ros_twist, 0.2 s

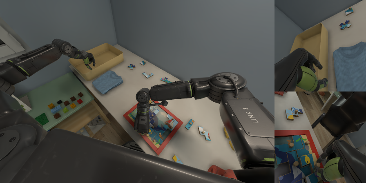R 233 11 47, 0 -2 -100, -99 -16 0, 2, tips 16 34 124, 16 57 126, 7 44 71, -10 40 63, -21 39 57. L 543 473 166, -1 1 -100, -100 6 1, 15, tips 15 -26 125, 15 -67 126, 6 -44 74, -10 -40 66, -22 -39 59. Base. Camera 94 20 605, 57 14 -81, 24 -97 0

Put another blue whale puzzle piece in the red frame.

right_twist: {linear: {x: 0.000, y: 0.002, z: -0.004}, angular: {x: 0.00, y: 0.00, z: 0.00}}
right_gripper: {position: 0.000}
right_thumb: {thumb_x: 0.000, thumb_y: 0.000, thumb_z: 0.000}
right_index: {index_x: 0.000, index_y: 0.000, index_z: 0.000}
right_middle: {middle_x: 0.000, middle_y: 0.000, middle_z: 0.000}
right_ring: {ring_x: 0.000, ring_y: 0.000, ring_z: 0.000}
right_little: {little_x: 0.000, little_y: 0.000, little_z: 0.000}
left_twist: {linear: {x: 0.000, y: 0.000, z: 0.000}, angular: {x: 0.00, y: 0.00, z: 0.00}}
left_gripper: {position: 0.015}
left_thumb: {thumb_x: 0.000, thumb_y: 0.000, thumb_z: 0.000}
left_index: {index_x: 0.000, index_y: 0.000, index_z: 0.000}
left_middle: {middle_x: 0.000, middle_y: 0.000, middle_z: 0.000}
left_ring: {ring_x: 0.000, ring_y: 0.000, ring_z: 0.000}
left_little: {little_x: 0.000, little_y: 0.000, little_z: 0.000}
cmd_vel: {linear: {x: 0.000, y: 0.000}, angular: {z: 0.00}}
